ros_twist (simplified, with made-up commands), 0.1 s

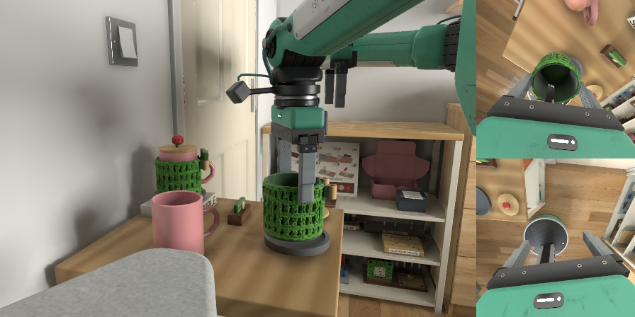R 403 -190 1023, -1 -1 -100, 0 -100 1, 110. L 528 148 913, -1 0 -100, 22 -98 0, 92. Camera 588 691 1070, 5 -98 -21, -100 -5 -1

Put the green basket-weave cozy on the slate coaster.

right_twist: {linear: {x: 0.002, y: -0.005, z: -0.002}, angular: {x: 0.00, y: 0.00, z: 0.00}}
right_gripper: {position: 0.110}
left_twist: {linear: {x: -0.045, y: -0.119, z: -0.035}, angular: {x: 0.02, y: 0.01, z: 0.48}}
left_gripper: {position: 0.081}
